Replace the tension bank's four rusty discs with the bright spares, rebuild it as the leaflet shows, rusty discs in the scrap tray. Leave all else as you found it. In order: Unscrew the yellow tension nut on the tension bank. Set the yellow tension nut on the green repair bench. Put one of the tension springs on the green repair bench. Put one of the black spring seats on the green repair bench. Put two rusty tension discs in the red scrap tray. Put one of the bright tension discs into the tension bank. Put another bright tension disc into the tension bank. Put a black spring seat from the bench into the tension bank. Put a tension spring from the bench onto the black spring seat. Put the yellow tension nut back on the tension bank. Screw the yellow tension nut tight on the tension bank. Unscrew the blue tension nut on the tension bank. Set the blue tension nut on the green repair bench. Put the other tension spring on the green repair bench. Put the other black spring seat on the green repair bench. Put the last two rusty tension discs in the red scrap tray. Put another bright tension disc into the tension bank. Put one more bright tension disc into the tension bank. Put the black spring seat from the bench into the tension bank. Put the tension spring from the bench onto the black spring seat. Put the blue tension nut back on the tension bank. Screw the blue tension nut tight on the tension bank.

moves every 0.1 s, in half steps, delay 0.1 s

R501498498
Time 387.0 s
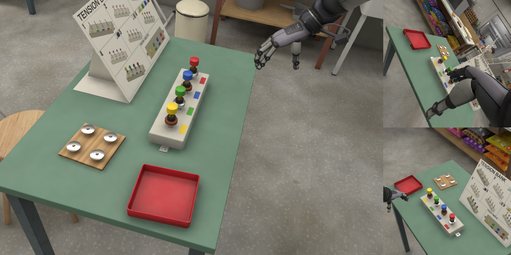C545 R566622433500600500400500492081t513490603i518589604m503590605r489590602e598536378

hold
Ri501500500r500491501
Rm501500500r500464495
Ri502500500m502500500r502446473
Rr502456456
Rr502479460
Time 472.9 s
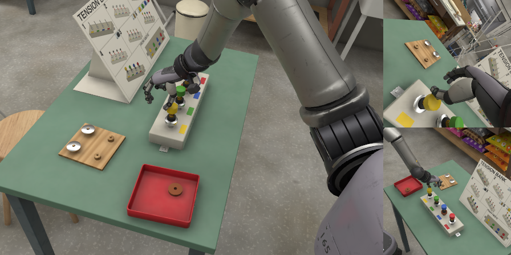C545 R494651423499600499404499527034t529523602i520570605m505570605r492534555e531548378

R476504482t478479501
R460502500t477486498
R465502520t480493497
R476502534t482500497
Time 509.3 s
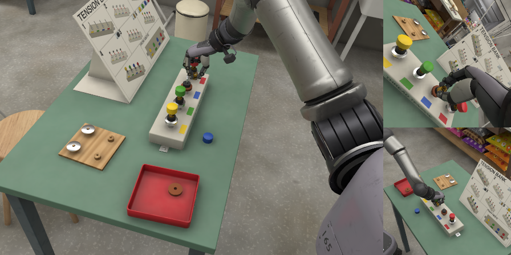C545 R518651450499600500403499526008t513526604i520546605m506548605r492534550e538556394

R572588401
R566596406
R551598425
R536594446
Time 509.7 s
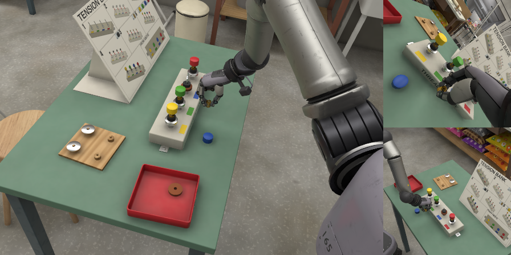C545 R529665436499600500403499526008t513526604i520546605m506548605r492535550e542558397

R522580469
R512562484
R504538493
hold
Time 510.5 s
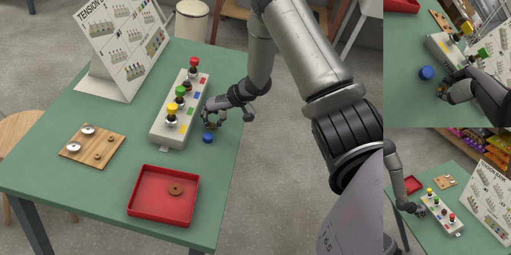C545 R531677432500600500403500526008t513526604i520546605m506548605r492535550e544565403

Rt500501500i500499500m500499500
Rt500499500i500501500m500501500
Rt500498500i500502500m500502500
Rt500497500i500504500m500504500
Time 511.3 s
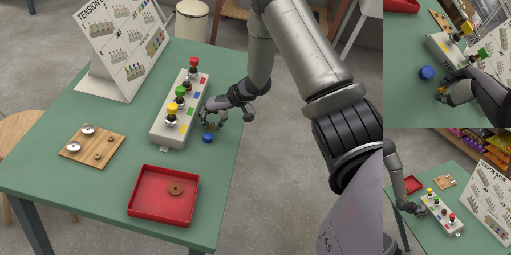C545 R531677432500600500403500526030t513517605i520559606m506560606r492534552e544565403

Rr500500503
hold
hold
R501496498r500500501
R501480498
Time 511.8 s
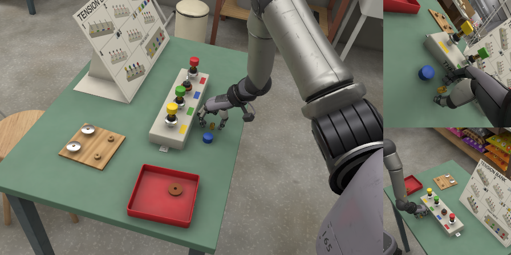C545 R531677432500600500403500526035t513515605i520563605m506563606r492534555e544565403

R500458500
R493428508e490450465
R484404518e488438453
R470392538e485440450
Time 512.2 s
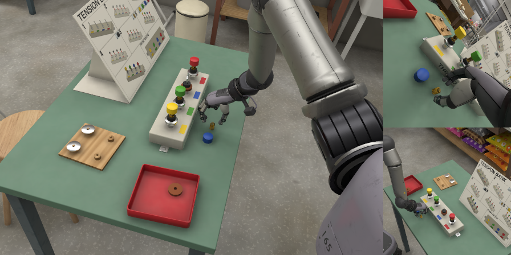C545 R530669434500600500403500526035t513515605i520563605m506563606r492534555e543559399

R459392554e481454455
R450404567e482472466
R444418574e481490479
R439430582e481508494
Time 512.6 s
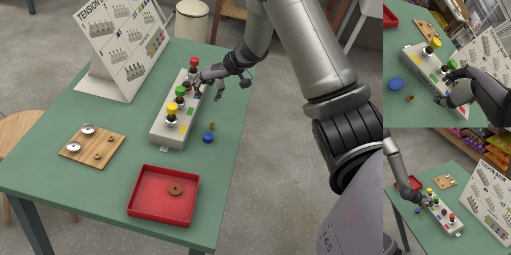C545 R524653443500600500403500526035t513515605i520563605m506563606r492534555e540553392

R435442587e481524507
R436474583e485544524
R444508574e490558536
R460546553e496566541
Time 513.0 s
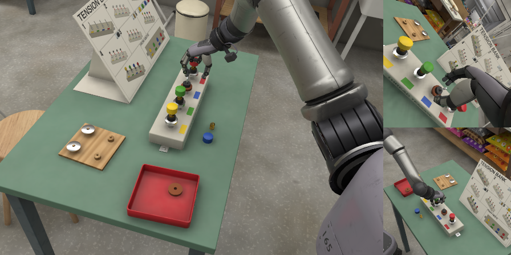C545 R514648456500600500403500526035t513515605i520563605m506563606r492534555e537559395

R477568533e504562541
R490572515e508554536
R496562505e511540528
R500542500
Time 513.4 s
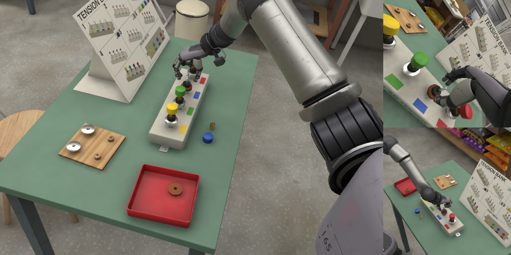C545 R511658461500600500403500526035t513515605i520563605m506563606r492534555e538567400

hold
hold
hold
hold
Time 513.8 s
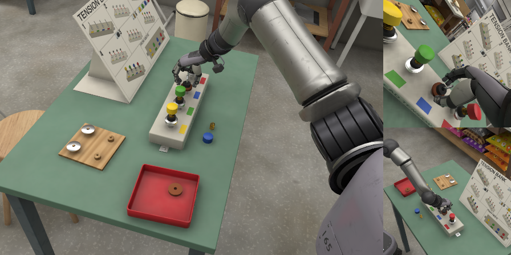C545 R511661461500600500403500526035t513515605i520563605m506563606r492534555e538569402

hold
R500498497t500509500i499491500m500491500
Rt500504500i499498500m499498500
Rt500508498i499496499m499496498r500500499
Rt500505500i500494500m500494500r499500500
Rt500504500i500495500m500495500
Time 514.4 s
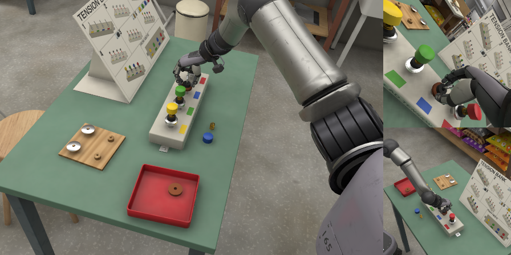C545 R511661461500600500403500526024t513522604i519558605m505558605r492534555e538569402

Rt500497500i500496500r500500501
Rt500502499i500499499m500500499
Rt501508498i500497499m500498499r500500499
Rt501513497i499495499m500496498r500500497
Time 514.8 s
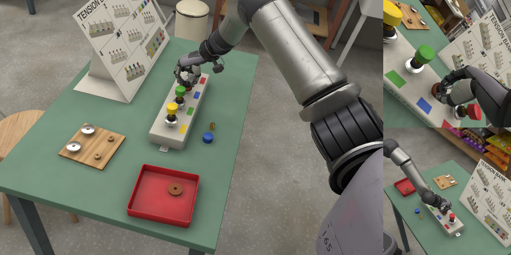C545 R511661461500600500403500526020t513522604i520554605m505554605r492534556e538569401

Rt501512497i499495498m500495498
R500490497t501512497i499494498m500494498
R500474497i499493498r500500498
R500454497r500500498
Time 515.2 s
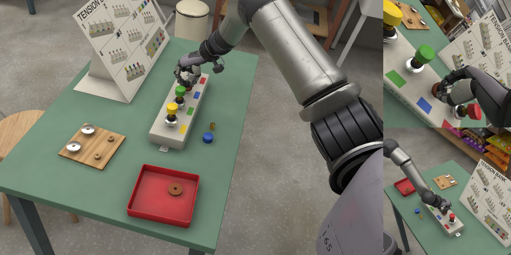C545 R511661460500600500403500526017t513524604i520554605m505554605r492534553e538568401

R500440497i499494499r500500498
R500432497r500500498
R503428497
R512438492r500501498
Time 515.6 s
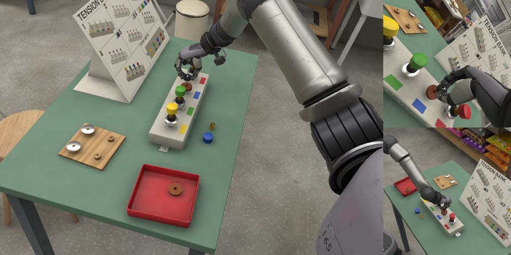C545 R511652460500600500403500526017t513524604i519553605m505553605r492534550e537563397

R527458481
R546490468e515470489
R565528456r500501498e524480502
R579558449e532492515
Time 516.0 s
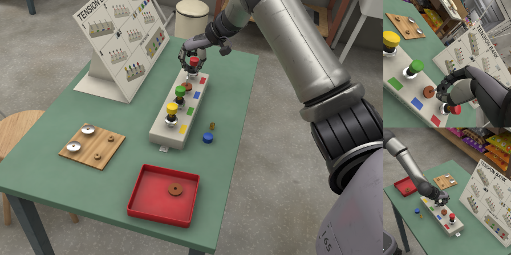C545 R515647458500600500403500526017t513524604i519553605m505553605r492535549e538558395

R585582444e533506526
R581594446e534522534
R574604448e534536543
R561604457e533548544
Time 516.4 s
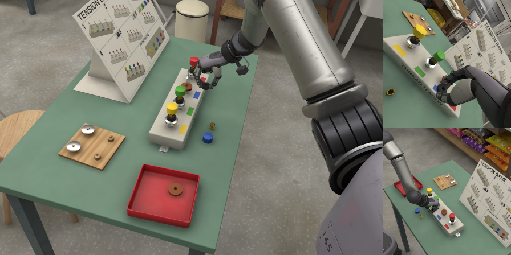C545 R528659450499600500403499526017t513524604i519553605m505553605r491536547e543560400

R542598470e529554543
R524582481e524550537
R512564489
R505544494
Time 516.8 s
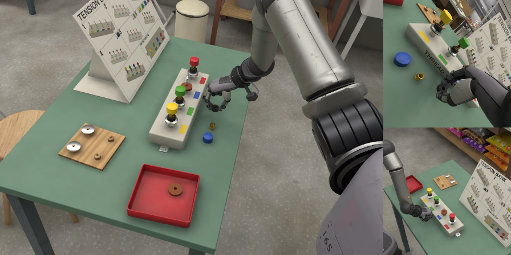C545 R534674445500600500403500526017t513524604i519553605m505553605r491536547e548568406

hold
hold
hold
hold
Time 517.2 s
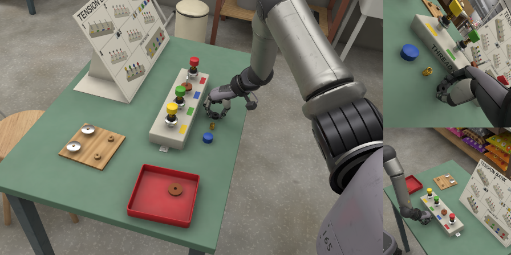C545 R535678445500600500403500526017t513524604i519553605m505553605r491536547e548570407

Rt500509498i500495499m500496499
Rt500503500i500498500m500499500
Rt500499500i500501500m500501500
Rt500498500i499503500m500502500
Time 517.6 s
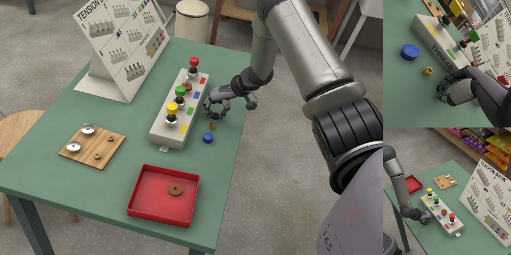C545 R535678445500600500403500526019t512523605i520554606m506554605r491536547e548570407

Rt500497500i499504500m500503500
Rt500496500i500505500m500504500
Rt500488500i500513500m500511500r500499504
Rt500487500i501514499
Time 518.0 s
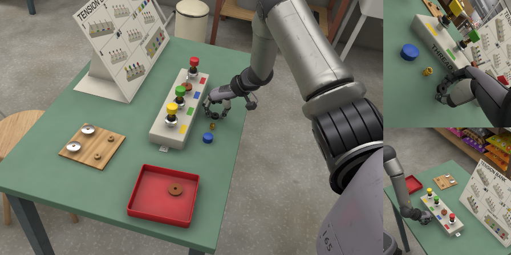C545 R535678445500600500403500526029t512518605i519560606m506560605r492535548e548570407

Rt500492500i501513499r500499505
Rt500498500i501505499r500499505
R498496499t500501500i500498500
R498480499
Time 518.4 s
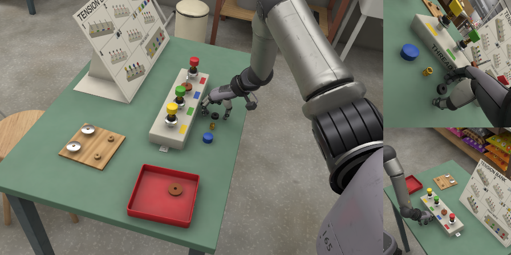C545 R535678445500600500403500526045t512510605i520571605m506567605r492534554e548570407

R497456500r500500501
R489426506
R475400513
R459388523e471442451
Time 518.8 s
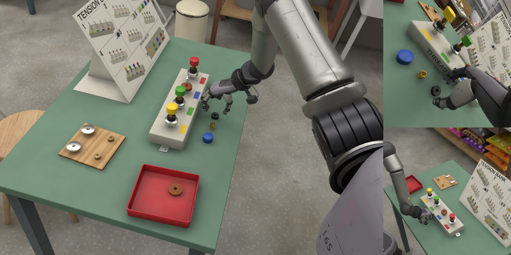C545 R533669446500600500403500526044t512511605i520568605m506567605r492534555e545564403

R444384534e471448451
R432388542e471460457
R425394547e470474464
R421414548e471492475
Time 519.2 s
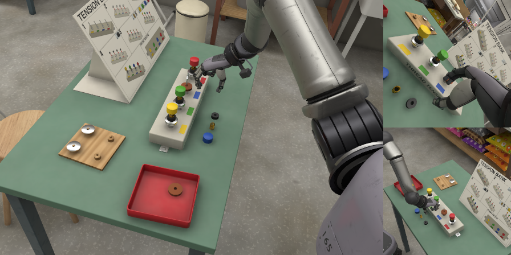C545 R524652452500600500403500526044t512511605i520568605m506567605r492534555e541557396

R423442547e475510492
R435496539e482534511
R448544529500500500500e491552529
R467582519e500564540
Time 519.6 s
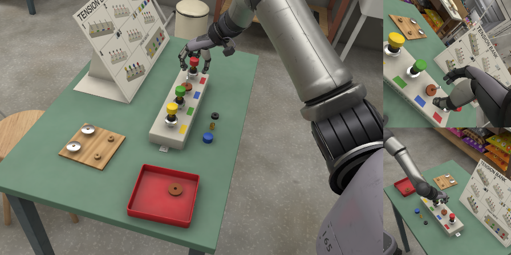C545 R513648459500600500403500526044t512511605i520568605m506567605r492534555e537561396

R482594511e507562541
R492586503e511554536
R498568499
R501544498
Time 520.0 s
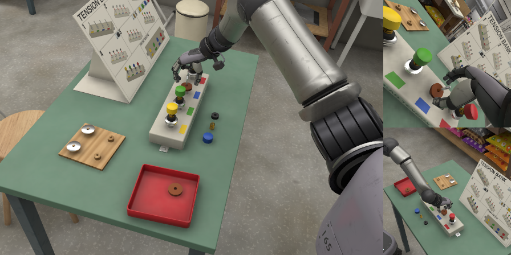C545 R511662460500600500403500526044t512511605i520568605m506567605r492534555e538569402

R501522498
hold
hold
hold
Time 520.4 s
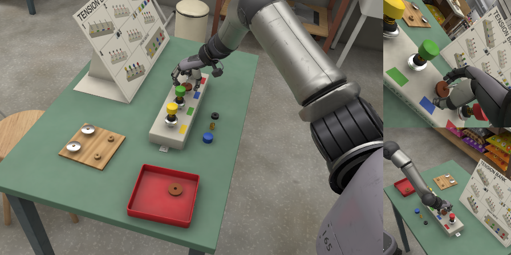C545 R511665460500600500403500526044t512511605i520568605m506567605r492534555e539571403

Rt500504500i500496500m500496500
Rt500510500i500495500m500495500
Rt500505500m500495500
Rt500504500i500496500m500495500
Rt500499500i500496500m500495500
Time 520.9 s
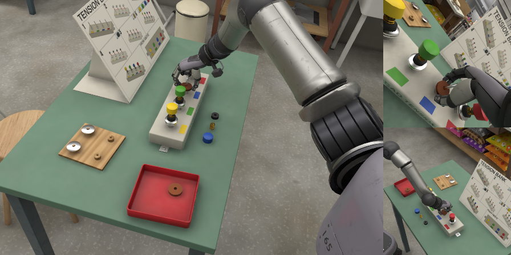C545 R511665461500600500403500526033t512517605i520563605m506562605r492534555e539571403

Ri500496500m500501500
Rt500501500i500499501m500499500
Rt501507499i500499500m500497499
Rt501512497i499497499m499494498r500500498
Rt501508499i500498499m500497499
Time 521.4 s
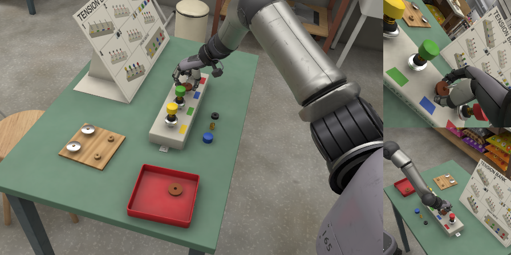C545 R511665460500600500403500526031t512517605i520561606m506560605r492534555e539571403

R500496497t500507499m500496499r500500497
R500480497t500508499i500496500m500495499
R500460497t500509498i499496499r500500498
R500440497t500510498i499495499m500494498r500500498
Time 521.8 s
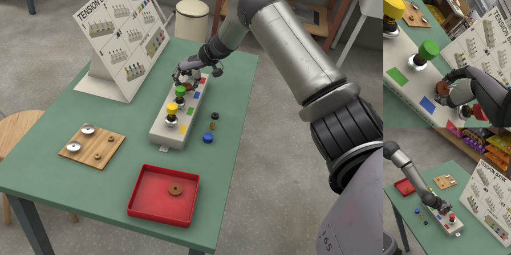C545 R511664460500600500403500526030t513518604i520561605m505560605r492534552e539570402

R500428497r500500498
R501424498t501512498i499495499m500493498r500500498
R501422496t501513497i499494499m500493498r500501498
R503424481500494500500t501515497i499493499m500492498r500501498
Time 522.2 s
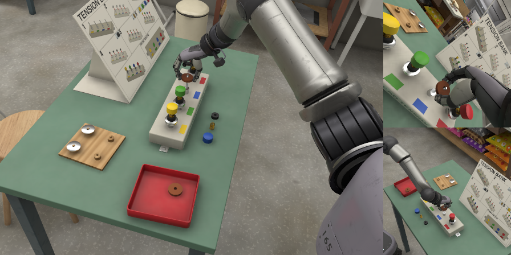C545 R511653460500600500403500526029t512518604i520560605m505560605r492534550e537564398

R507430458500488500500r500501498e500448463
R514454422500480500500e505440457
R520480391500474500500r500501499e508438454
R523508366500470500500e508444454
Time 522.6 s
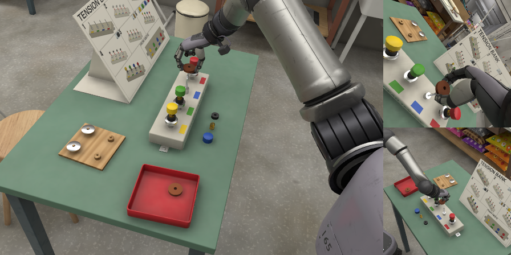C545 R512644454500600500402500519029t512518605i520560605m505560605r492535548e537555391

R521526357500468500500e508452460
R516536350498468499500e507460464
R512540349498468499500
R505542348498468499500
